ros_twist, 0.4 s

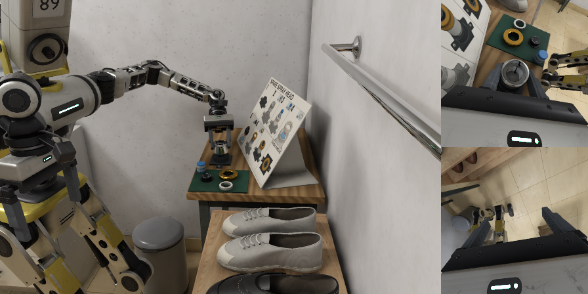R 332 -326 1050, 0 0 -100, 0 -100 0, 110. L 400 392 884, 29 -71 -64, -93 -37 0, 51. Base. Camera 783 -708 1378, -30 87 -39, 95 31 -4

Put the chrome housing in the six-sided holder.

right_twist: {linear: {x: 0.000, y: 0.000, z: 0.000}, angular: {x: 0.00, y: 0.00, z: 0.00}}
right_gripper: {position: 0.110}
left_twist: {linear: {x: 0.000, y: 0.000, z: -0.003}, angular: {x: 0.00, y: 0.00, z: -0.06}}
left_gripper: {position: 0.041}
cmd_vel: {linear: {x: 0.000, y: 0.000}, angular: {z: 0.000}}
